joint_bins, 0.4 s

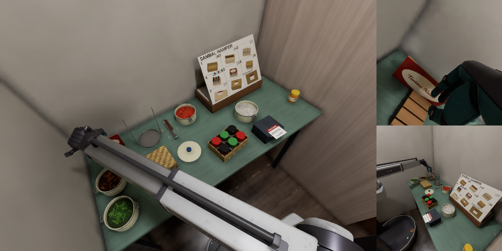R joints -14 88 288 -24 -58 35, 902 150 167, -2 -8 -100, 96 -27 0, 14, tips 15 33 122, 24 62 123, 6 62 123, -9 31 78, -19 32 71. Torso joints 699. Base. Camera 215 130 847, 49 -40 -77, -72 -69 -11

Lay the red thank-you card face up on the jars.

128 128 128 128 128 128 38 128 128 128 128 128 128 128 128 128 128 128 128 128 128 128 128 184 123 128
